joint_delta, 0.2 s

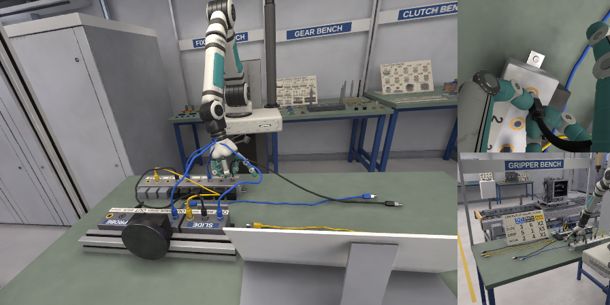R joints 10 16 133 28 27 -1, 473 -17 66, 15 19 -97, 83 -55 3, 10, tips 0 -15 132, 89 -29 145, 7 11 132, -7 9 131, -89 -29 145. Torso joints 659. Base. Camera 1152 87 473, -90 -14 -41, -10 99 -11

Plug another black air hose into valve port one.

R500501500498499500490t500511492i500500500m495492493r504494494l500500500
